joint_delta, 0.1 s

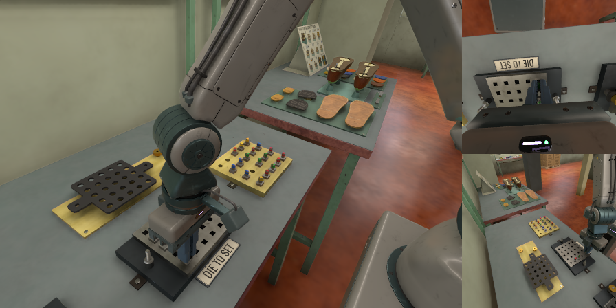R joints 9 36 41 128 -47 32 -118, 411 167 58, 0 0 -100, -10 100 0, 6. Torso joints 545. Base. Camera 208 360 448, 48 -69 -55, -78 -62 9

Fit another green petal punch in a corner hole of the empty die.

R493506491500492495507494 B500500500
